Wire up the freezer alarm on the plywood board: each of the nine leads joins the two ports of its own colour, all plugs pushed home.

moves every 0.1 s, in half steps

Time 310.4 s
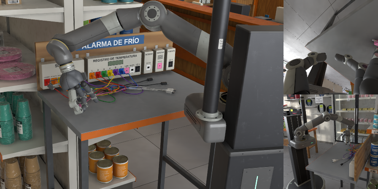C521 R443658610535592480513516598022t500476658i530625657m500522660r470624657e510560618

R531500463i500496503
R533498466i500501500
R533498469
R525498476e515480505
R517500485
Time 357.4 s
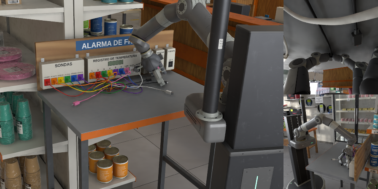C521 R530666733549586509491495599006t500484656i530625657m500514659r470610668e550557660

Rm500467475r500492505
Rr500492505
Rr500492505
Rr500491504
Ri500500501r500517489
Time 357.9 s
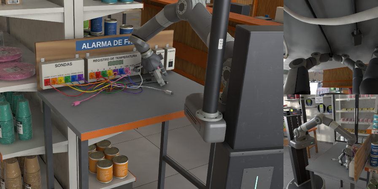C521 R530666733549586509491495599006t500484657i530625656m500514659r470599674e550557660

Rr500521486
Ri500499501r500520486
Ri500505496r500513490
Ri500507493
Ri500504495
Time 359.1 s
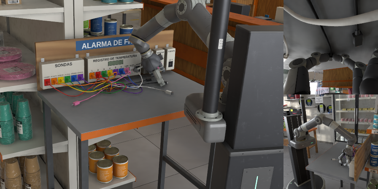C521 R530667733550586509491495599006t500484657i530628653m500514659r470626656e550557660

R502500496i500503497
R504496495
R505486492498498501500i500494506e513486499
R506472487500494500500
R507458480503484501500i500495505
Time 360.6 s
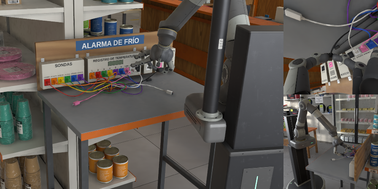C521 R521646722486585550403477512006t500484657i530625657m500514659r470626656e579519634

R478512511497446511500
R481514516499454510500
R481514516499458510500
R481516516498458508500
R484518521496460509500
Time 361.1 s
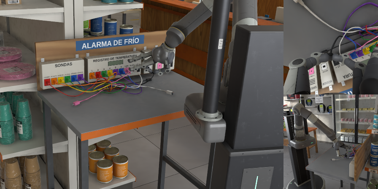C521 R514650724460584537409470470006t500484657i530625657m500514659r470626656e600529648

R484520524496462509500
R483520522498464508500e578596561
R484516516497470507500e555582546
R490510511498480504500
R499506505499490503500
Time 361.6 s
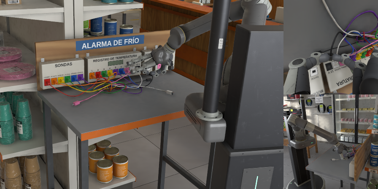C521 R510654728448582522422465448006t500484657i530625657m500514659r470626656e619551663

R500502500
hold
hold
hold
R490502518501500502500
R479502536504500502500
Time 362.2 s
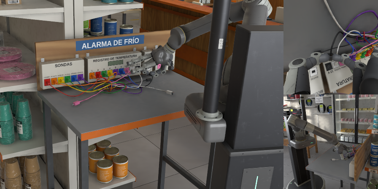C521 R510654730447582522423464447006t500484657i530625657m500514659r470626656e619554664

R472504547507502503500
R470504548508502505500
R474502543
R479500536504500502500
R483500526
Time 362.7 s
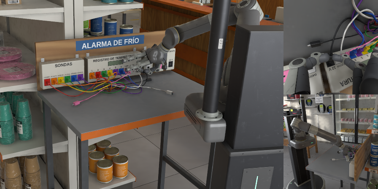C521 R502655742445579526424464446006t500484657i530625657m500514659r470626656e613561670

R488500519
R492500514
R493498511
R493498511
R492498514
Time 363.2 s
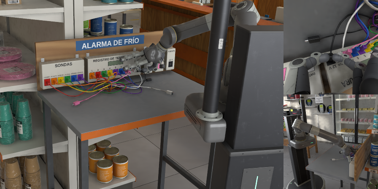C521 R500655745444579526424464446006t500484656i530625657m500514659r470626656e610563671

R493500511
hold
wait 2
Rt500515491m500474482
R498502504t500505497m500490495
R499502503t500499500m500500501
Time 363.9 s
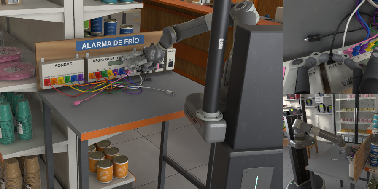C521 R499655746444579526424464446007t500484656i530625657m500514659r470626656e610563672

R500502500t500498500m500502500
R501500497499500498500t500497500m500503500
R502500492t500496500m500503500
R506500487496500498500
R508498486496500498500m500502500
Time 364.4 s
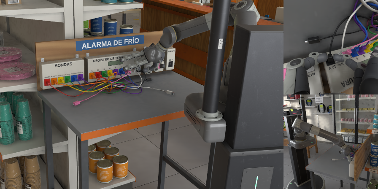C521 R500655744445580525423464447015t500479657i530625657m500518659r470626656e610562671

R506498487496500498500m500502500
R505498488t500500501r500499501
hold
Rt500500501
hold
hold
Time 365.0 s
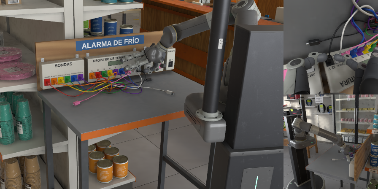C521 R501654742446581524423464447018t500478658i530625657m500519660r470625657e611561670

Rt500505500m500496500
hold
Rm500496500
Rt500499500m500496500
Rm500496500
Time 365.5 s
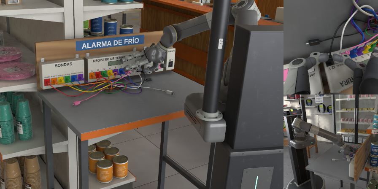C521 R501654742446581524423464447009t500482658i530625657m500514660r470625657e611561670

Rm500496500
Rm500496500
Rm500496500
Rm500496500
Rt500504499i500499500m500497498r500499501
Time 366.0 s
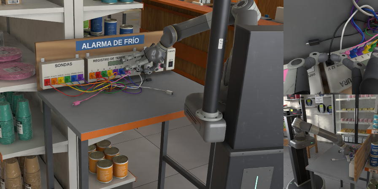C521 R501654742446581524423464447004t500481658i530625657m500508660r470625657e611561670

Rt500511495i500497503m500487492r500496504
Rt500502500i500501499m500501501r500499500
Rt500509496i500498502m500487493r500498501
Rt500516490i500495504m500475482r500497502
R499500503t500522484i500492506m500467472r500495504
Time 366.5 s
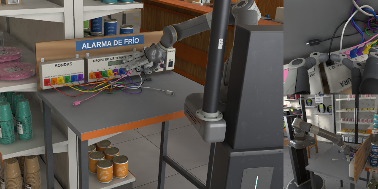C521 R501654742446581524423464447003t500482658i530618662m500508660r470616665e611561670

R495500508i500492506r500495504
R491500512t500524483i500494504m500466472r500496503
R487498517t500525482i500498501m500467473r500497502
R487498517t500523485i500501500m500473480r500497502
R486500520i500503498
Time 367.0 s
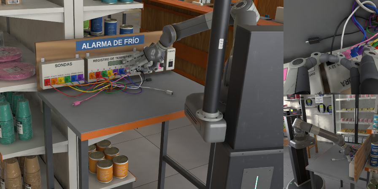C521 R501654744446581524423464448000t500484657i530606671m500502655r470609669e610562671

R488500519500500500500i500503498r500497502
R485502518i500499500
Ri500498501
Ri500497501
Ri500496502
R487504517t500520487i500499501m500476484r500501499
R486504515t500510494i500509494m500492495r500502499
R488504514t500497499i500518487m500512503r500509493
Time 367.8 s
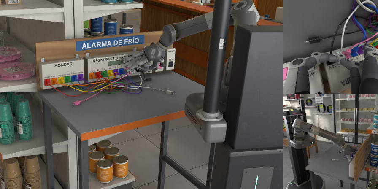C521 R501654744446581523423464448000t500484657i530606671m500502654r470609670e610562671

R488504512t500492501i500517487m500520506
R491500508i500513490m500522507r500508493
R492498502m500524510r500512490
R493498500m500523510r500509493
R499494498m500519509r500505496
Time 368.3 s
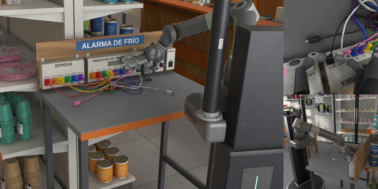C521 R500654744446581524423464447025t500477658i530625657m500525660r470625657e610562671

R509488488m500500501
R516476479499500498500m500495499
R520468472499502498500m500491497
R526458466501506497500
R532460464500516493500e507436456
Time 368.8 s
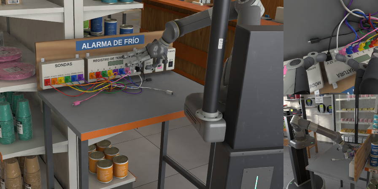C521 R505647738448581525421465449024t500476658i530625657m500523660r470624657e613553665

R534476468499530487500e479426452
R536490474500540481500e447412446
R540494476501546478500e417408438
R546494475499556475500e399418436
R551492477495564473500
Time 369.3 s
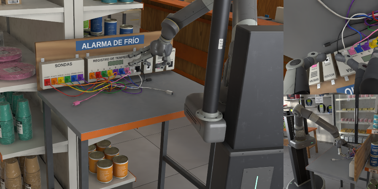C521 R517643731476588541403480486023t500476658i530625657m500522660r470624658e598530649

R560488480492570470500
R568490485488576468500
R564494494483578468500
R551508500481572472500
R530530503482558478500
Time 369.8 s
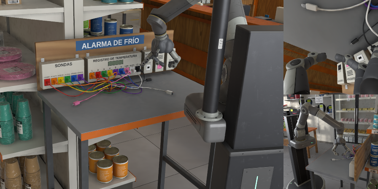C521 R535642728527592528415509552023t500476658i530625657m500522660r470624658e578530648

R513550502486540485500
R499562498493520492500
R492560495
R491542493
R497526495
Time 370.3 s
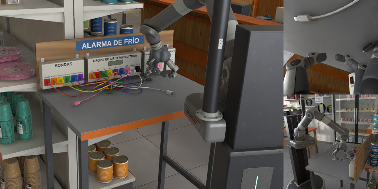C521 R535656727537591516428518567023t500476658i530625657m500522660r470624658e570541657

R508514498500500500500
R521506497i500501499
R534504494
R541502490
R541500487i500497503
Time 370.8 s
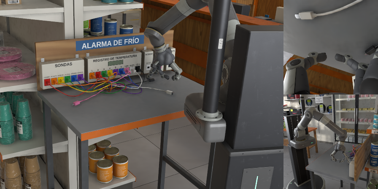C521 R541658726537591517427517567022t500476658i530629653m500522660r470624658e574539656

R542500484i500496504
R539500484
R539500479
R538500478
R537500476i500496503
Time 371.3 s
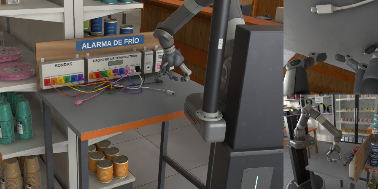C521 R552658721536592517427517566022t500476658i530628654m500522660r470624658e580533652

R536500474
R534502475i500494505
R529498478
R522488482i500500501
R513472487i500502499
